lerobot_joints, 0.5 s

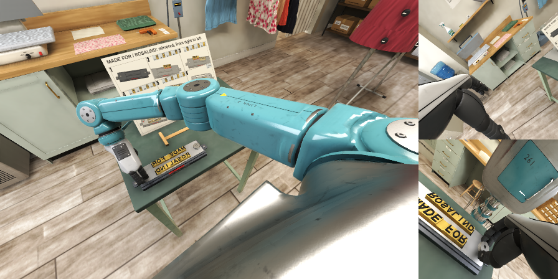R joints 81 -2 -91 47 109 -101 -123, 439 -14 42, 0 0 -100, -99 10 0, 18, tips 14 29 124, 24 62 126, 7 62 124. L joints 104 56 -50 94 75 -105 30, 504 352 420, 0 0 -100, -100 0 0, 96, tips 15 12 123, 21 -106 124, 4 -106 125. Torso joints 331. Base. Head -38 52. Camera 119 -46 520, 49 -38 -79, -61 -79 0
{"right_j1.pos": 81.2, "right_j2.pos": -2.0, "right_j3.pos": -90.7, "right_j4.pos": 47.4, "right_j5.pos": 109.4, "right_j6.pos": -100.8, "right_j7.pos": -123.3, "right_grip.pos": 18, "right_thumb_x.pos": 14.2, "right_thumb_y.pos": 29.3, "right_thumb_z.pos": 123.8, "right_index_x.pos": 23.9, "right_index_y.pos": 61.6, "right_index_z.pos": 125.8, "right_middle_x.pos": 6.7, "right_middle_y.pos": 62.1, "right_middle_z.pos": 124.5, "left_j1.pos": 103.9, "left_j2.pos": 56.4, "left_j3.pos": -50.5, "left_j4.pos": 93.9, "left_j5.pos": 74.8, "left_j6.pos": -105.0, "left_j7.pos": 30.1, "left_grip.pos": 100, "left_thumb_x.pos": 15.2, "left_thumb_y.pos": 12.0, "left_thumb_z.pos": 123.1, "left_index_x.pos": 21.2, "left_index_y.pos": -105.7, "left_index_z.pos": 124.2, "left_middle_x.pos": 4.1, "left_middle_y.pos": -106.2, "left_middle_z.pos": 125.3, "t1.pos": 331.1, "forward.pos": 0.0, "left.pos": 0.0, "turn_left.pos": 0.0, "pan.pos": -37.8, "tilt.pos": 51.9}

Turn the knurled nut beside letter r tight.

{"right_j1.pos": 78.1, "right_j2.pos": 20.0, "right_j3.pos": -87.6, "right_j4.pos": 77.8, "right_j5.pos": 109.2, "right_j6.pos": -67.4, "right_j7.pos": -71.5, "right_grip.pos": 3, "right_thumb_x.pos": 16.1, "right_thumb_y.pos": 40.9, "right_thumb_z.pos": 120.4, "right_index_x.pos": 22.2, "right_index_y.pos": 54.1, "right_index_z.pos": 123.2, "right_middle_x.pos": 5.8, "right_middle_y.pos": 57.8, "right_middle_z.pos": 122.9, "left_j1.pos": 103.9, "left_j2.pos": 56.4, "left_j3.pos": -50.5, "left_j4.pos": 93.9, "left_j5.pos": 74.8, "left_j6.pos": -105.0, "left_j7.pos": 30.0, "left_grip.pos": 100, "left_thumb_x.pos": 15.2, "left_thumb_y.pos": 12.0, "left_thumb_z.pos": 123.1, "left_index_x.pos": 21.2, "left_index_y.pos": -105.7, "left_index_z.pos": 124.2, "left_middle_x.pos": 4.1, "left_middle_y.pos": -106.2, "left_middle_z.pos": 125.3, "t1.pos": 331.1, "forward.pos": 0.1, "left.pos": -0.1, "turn_left.pos": 0.0, "pan.pos": -37.7, "tilt.pos": 51.9}
